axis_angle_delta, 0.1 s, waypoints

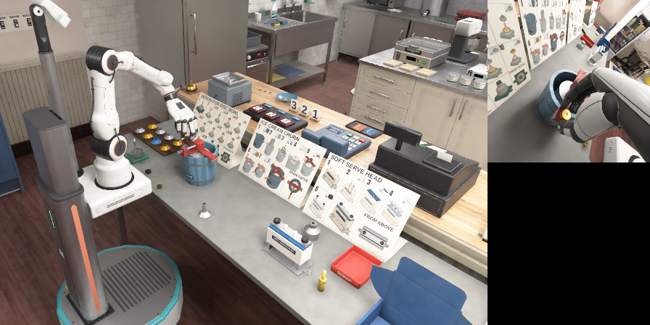R 467 10 197, -1 0 -100, 10 -100 0, 29, tips 21 41 177, 34 92 178, 9 92 177, -14 57 92, -31 57 82. Base. Camera -546 -1427 1133, 60 60 -53, 73 -69 4

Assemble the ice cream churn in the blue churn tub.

position: 0.0 0.0 0.1; rotation: -0.01 -0.03 1.00 15.3; gripper: 2.9; thumb: 0.0 0.0 0.0; index: 0.0 -0.1 -0.1; middle: 0.0 0.0 0.0; ring: -0.1 0.0 0.2; little: 0.1 0.0 0.2
base: 0.0 0.1 0.0
